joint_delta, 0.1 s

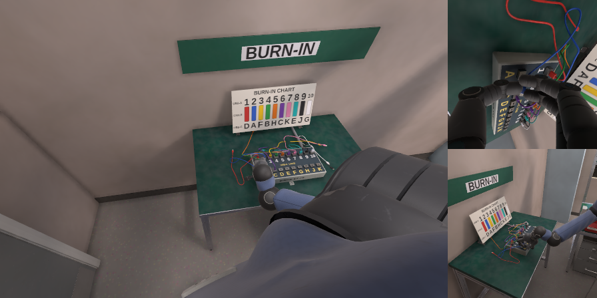R joints -23 42 -18 122 59 -78 -1, 473 -546 81, 35 -49 -80, 84 -21 50, 0, tips 0 -11 158, 15 3 158, -15 13 162. Torso joints 941. Base. Head -35 50. Camera 115 -53 953, 53 -36 -77, -57 -82 0

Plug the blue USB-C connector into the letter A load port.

R501501499500500498500500t500505497i500499499m500492496 B500500500 E501500
